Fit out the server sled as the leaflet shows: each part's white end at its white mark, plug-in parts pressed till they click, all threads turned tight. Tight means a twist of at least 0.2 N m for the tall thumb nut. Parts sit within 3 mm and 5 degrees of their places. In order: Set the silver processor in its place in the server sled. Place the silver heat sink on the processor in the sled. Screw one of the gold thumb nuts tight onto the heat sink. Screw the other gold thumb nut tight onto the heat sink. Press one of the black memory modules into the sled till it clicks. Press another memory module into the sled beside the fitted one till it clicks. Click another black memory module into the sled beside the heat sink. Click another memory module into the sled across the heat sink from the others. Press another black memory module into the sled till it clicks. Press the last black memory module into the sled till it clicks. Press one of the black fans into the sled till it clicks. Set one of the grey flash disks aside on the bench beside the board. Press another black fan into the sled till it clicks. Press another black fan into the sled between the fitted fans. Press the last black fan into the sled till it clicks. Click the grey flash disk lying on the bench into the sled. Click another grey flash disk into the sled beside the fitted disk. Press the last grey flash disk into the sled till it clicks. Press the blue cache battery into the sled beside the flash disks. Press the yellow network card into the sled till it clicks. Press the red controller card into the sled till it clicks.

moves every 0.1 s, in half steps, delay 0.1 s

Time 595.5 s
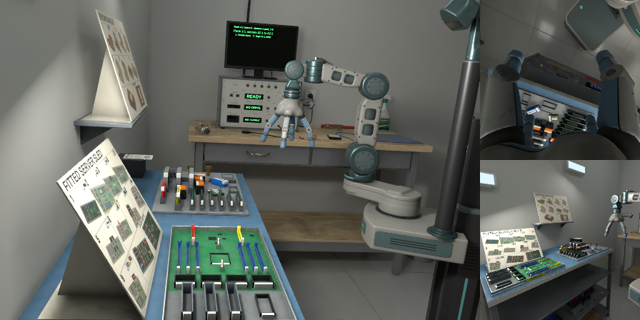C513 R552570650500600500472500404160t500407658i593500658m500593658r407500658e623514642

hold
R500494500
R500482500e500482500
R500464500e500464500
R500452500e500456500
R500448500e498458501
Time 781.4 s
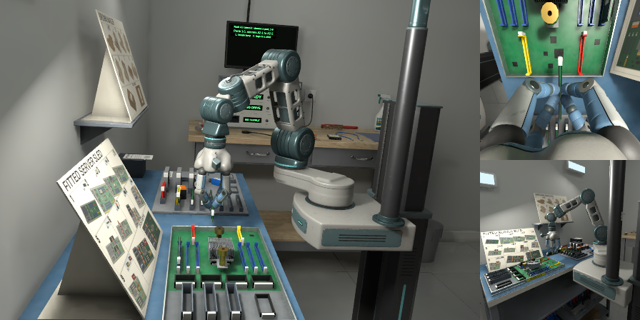C513 R487598534500600500423500563008t500487656i514500657m500514657r486500656e529503580

R470500379
R471500381
R473502387
R478514404
R482524424
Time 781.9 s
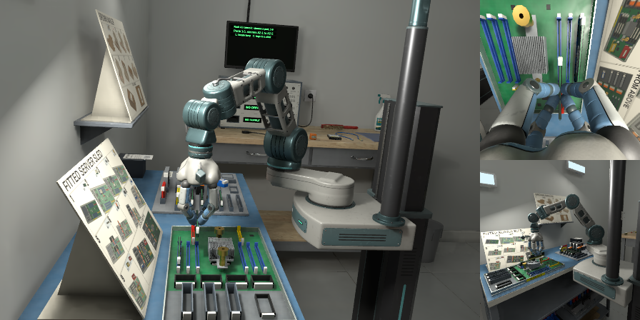C513 R479598502500600500422500563008t500487656i514500657m500514657r486500656e518511557

R487528450
R491524471
R497514488
hold
hold
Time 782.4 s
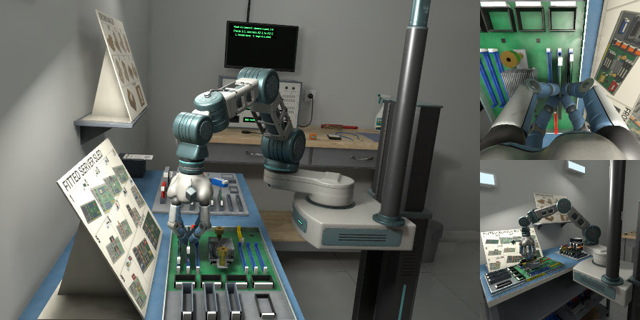C513 R477604493500600500423500563008t500487656i514500657m500514657r486500656e515515550

hold
R502504499498498501500
R501508498
R501512498501498502500t500510495m501482490
R500512500
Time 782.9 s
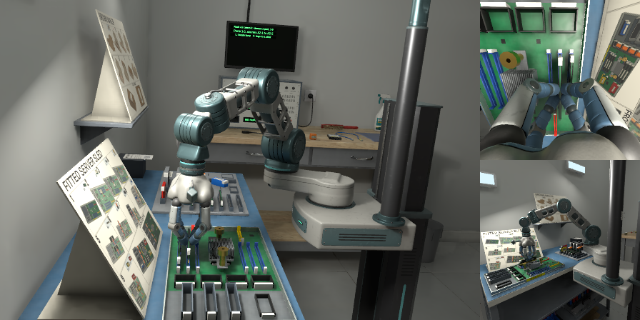C513 R477605492499600499422500562009t500487656i514500657m500514657r486500656e515516549

R501508502
hold
R500502500
R501502496
R501506498
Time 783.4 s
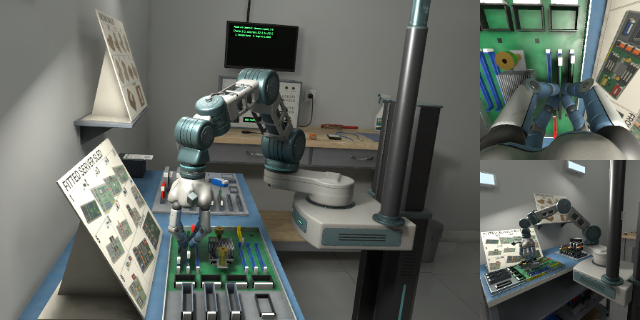C513 R477607492499600499422499562009t500486656i514500657m500514657r486500656e515516549

R501510502
R500514500
R500518500
R500518500
R500510500
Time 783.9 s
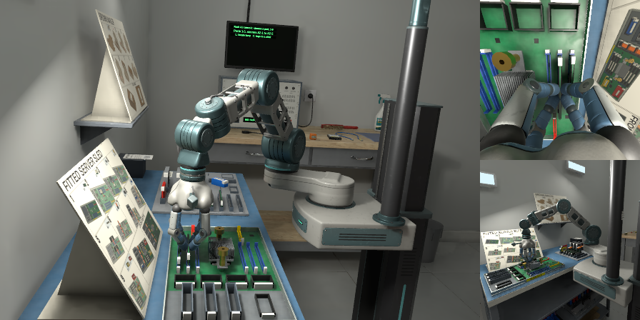C513 R477609492499600499422499562008t500487656i514500656m500514656r486500656e515517549

R500504500
R500500500
hold
hold
Rt500505498i491500495m501491495r509500495
Rt500499500i501500500m500499500r499500500
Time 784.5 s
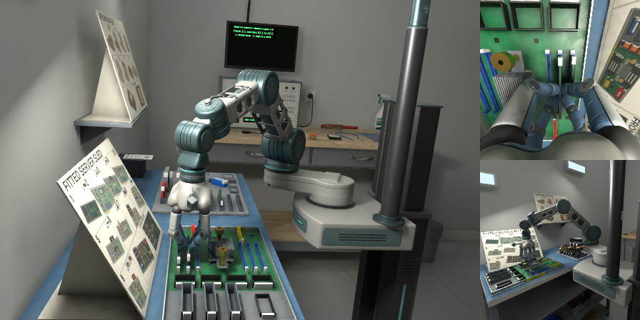C513 R477609492499600499422500562009t500486656i514500656m500514657r486500656e515517549

R500498500t500498500i502500500m500502500r498500500
hold
R499500498
hold
hold
R500496500
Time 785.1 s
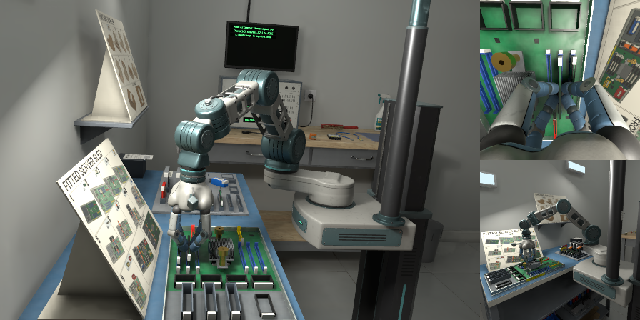C513 R477609492499600499422499562013t500484656i516500656m500516657r484500657e515517549

R500492500
R500488500
R500484500
R500482500
R500484500t500499500m500501500r499500500
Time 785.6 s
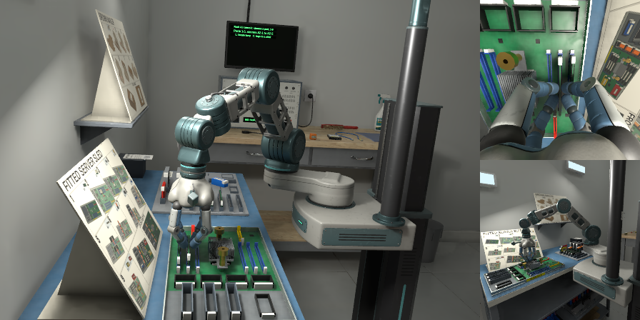C513 R477605492499600499422499562013t500484656i517500657m500516657r484500657e515515549

Ri501500500
Rt500498501i501500501r498500501
Rm500501501
Ri501500501
Rt500504500i495500500m500496500r504500500
Rm500495500r505500500
Rt500505500i495500500m500495500r505500500
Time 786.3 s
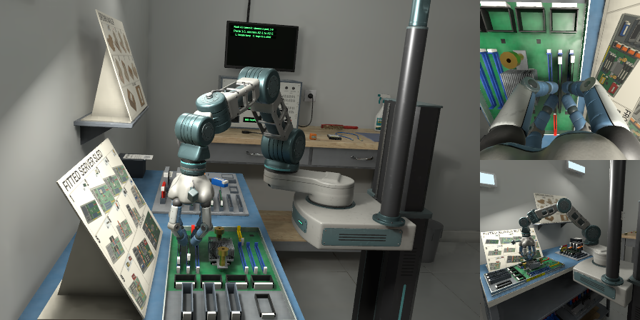C513 R477604492499600499422499562013t500484657i516500658m500516657r484500657e515515550

Rt500504500i495500500m500495500r505500500
Rt500504500i495500500m500495500r505500500
Rt500505500i494500500m500495500r505500500
Rt500506499i494500499m500494499r506500499
Rt500503499i496500498m500496498r504500498
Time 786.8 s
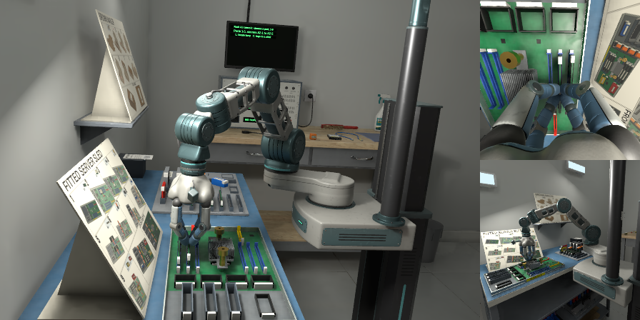C513 R477604492499600499422499562004t500489659i511500659m500512659r488500659e515515550

R500502500t500506497i491500496m500491496r509500496
R499508502501502498500
R499518502i491500496e493516498
R500526500
R502532501t500510495i483500491m500483491r516500491
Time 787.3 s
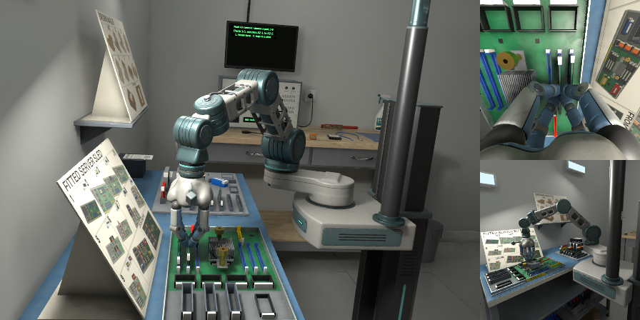C513 R477606492500600499422500563001t500490658i510500659m500510659r490500659e514517549

R500542500t500523485i465500474m500465474r535500474
R500548500t500534473i452500454m500452454r548500454
R500548500503500497500t500535472i451500451m500451451r549500452
R501534504
R501522504
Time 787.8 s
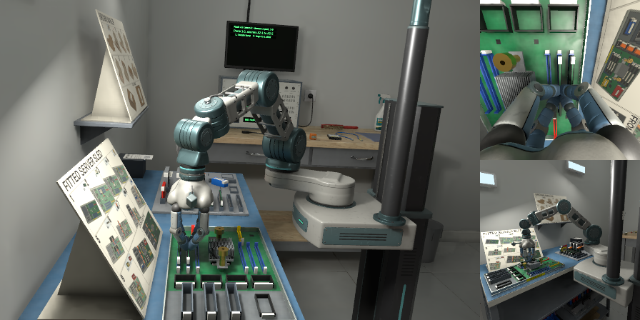C513 R477608492499600499422500563000t500491658i509500658m500509658r491500658e514517549

R501512504
R501504504
R501500502
hold
hold
hold
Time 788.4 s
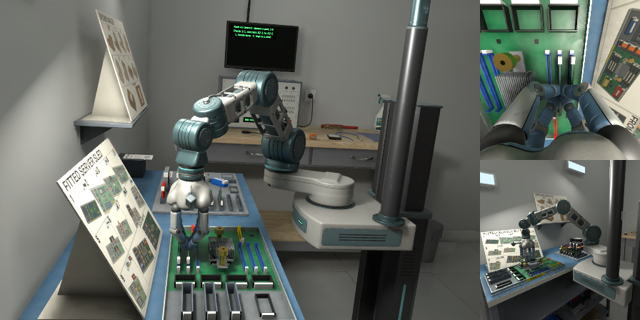C513 R477608492500600500422500563000t500491658i509500658m500509658r491500658e514517549

R501500502
Rt500532475i454500456m500455457r545500457
Rt500517487i472500478m500472478r528500478
Rt500499497i498500495m500498495r502500495
Rt500492500i508500499m500508499r492500499
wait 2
Rr497500501
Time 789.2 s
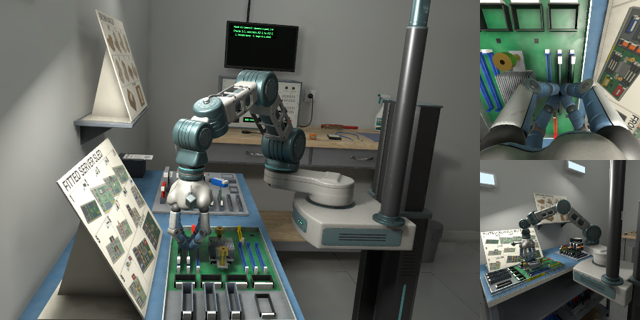C513 R477608493500600500422500563013t500483657i516500657m500516657r484500657e514517549

hold
R500494500
R501484502
R503470510
R505456524
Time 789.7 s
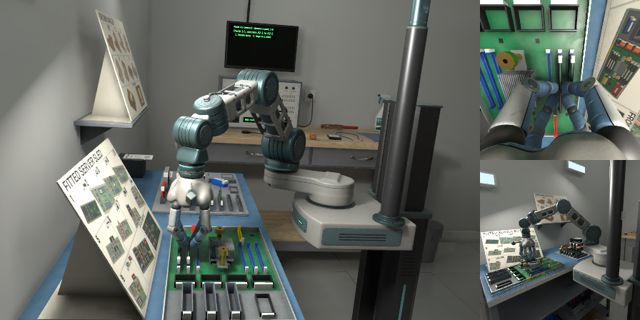C513 R477604493500600500422500563016t500483657i517500657m500517657r483500657e515516550

R507458544
R510474568
R514490590
R518496609
R519498622
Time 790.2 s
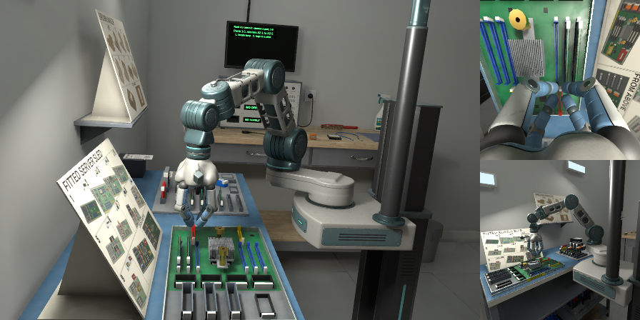C513 R480598513500600500422500563016t500483657i517500657m500517657r483500657e521507567

R521498627
R521500627
R520500625502502499500
R520500625
R521500627
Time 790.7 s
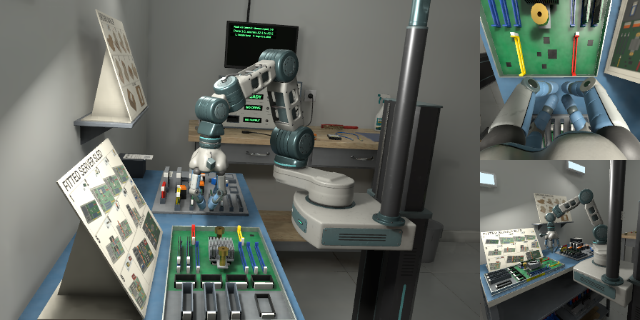C513 R486598547500600500423500564016t500483657i517500657m500517657r483500657e534500590

R521500627
R520500625
R520500623
R519500622
R517510608
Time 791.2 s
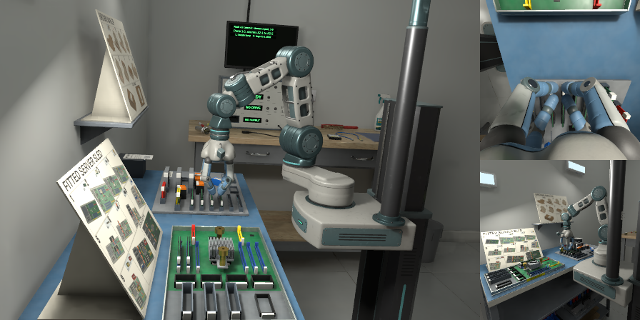C513 R491598581500600500423500564016t500483657i517500657m500517657r483500657e548497607

R514524590e523506527
R511532566502502499500
R506530542
R502522522
hold
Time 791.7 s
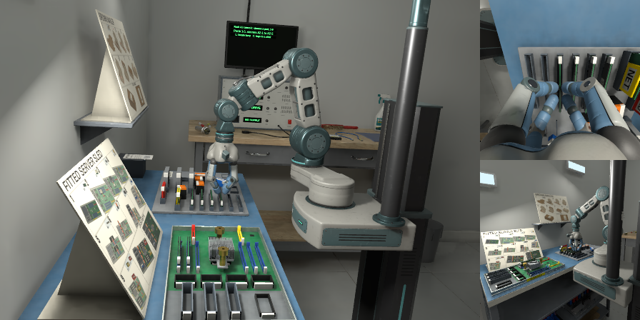C513 R493605597500600500423500564016t500483657i517500657m500517657r483500657e550498611

R501502502500500500500
hold
R499500498
hold
hold
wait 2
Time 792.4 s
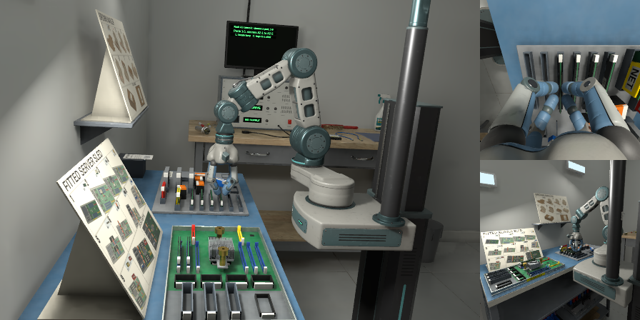C513 R493605597500600500423500564016t500483657i517500657m500517657r483500657e550498611

R499504498t500496500i504500500m500504500r496500500
R499510498
R499514498r497500500
R500516500
R500514500
R500510500
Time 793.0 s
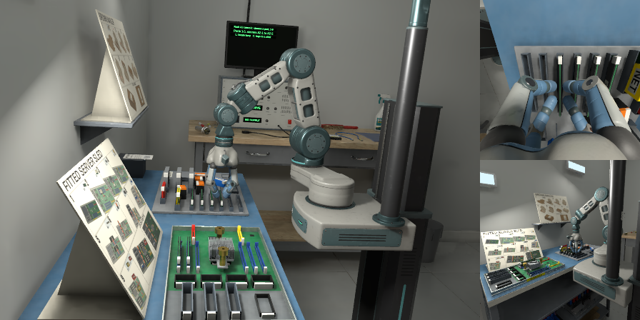C513 R493608597500600500423500564023t500479657i521500657m500521657r479500657e548499611

hold
hold
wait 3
R498500501
hold
hold
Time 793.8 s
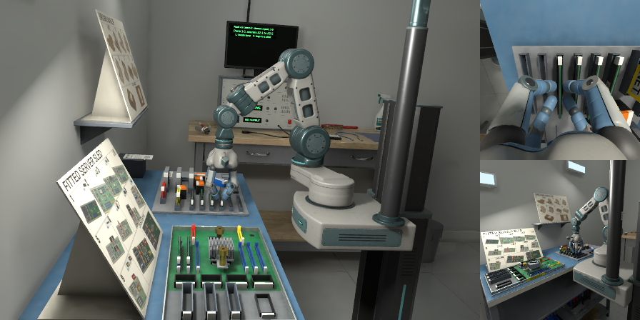C513 R493609597500600500423500564023t500479657i521500657m500521657r479500657e547499610

hold
Rt500505500i495500500m500496500r505500500
hold
Rt500505500m500496500r505500500
Rt500505500i495500500m500496500r505500500
Rt500505500i495500500m500496500r505500500
Rt500501499i499500499m500499499r502500499
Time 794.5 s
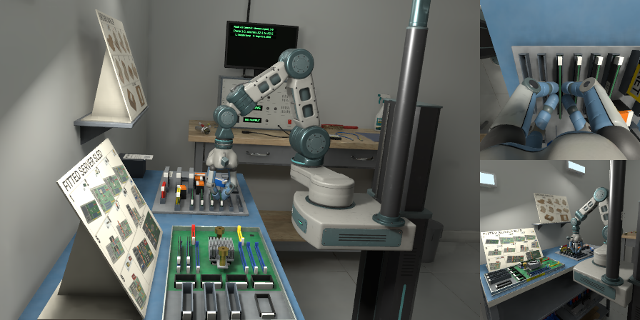C513 R493609597500600500423500564013t500485658i516500658m500517658r484500658e547499610

Rt500505497i492500495m500492496r508500495
Rt500510494i484500491m500485492r515500491
Rt500513493i480500489m500481490r519500489
hold
Rt500511494i482500490m500483490
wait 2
R500490500
R500476500
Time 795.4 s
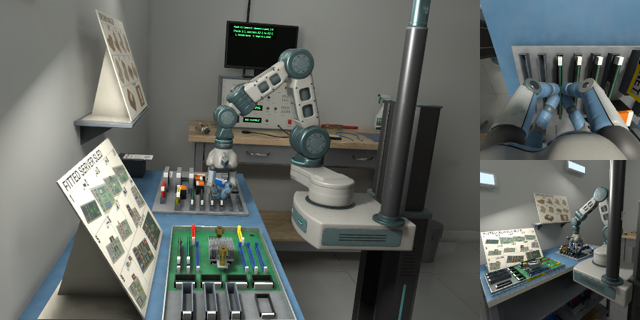C513 R493609597500600500423500564009t500486656i514500657m500514656r487500657e547499610

R499456498
R500444494
R498450478
R496464459
R491482434
